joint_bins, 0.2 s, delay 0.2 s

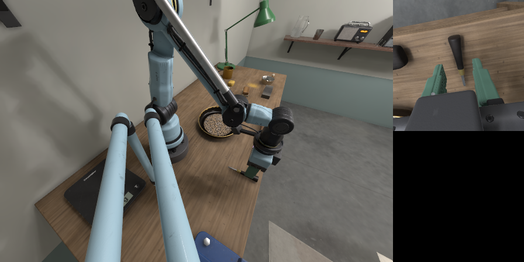R joints 38 12 136 0 90 7, 256 -199 61, 0 0 -100, -70 -71 0, 40. Camera 21 -362 468, 18 67 -72, 97 -26 0

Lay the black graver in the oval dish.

128 141 142 128 128 128 110
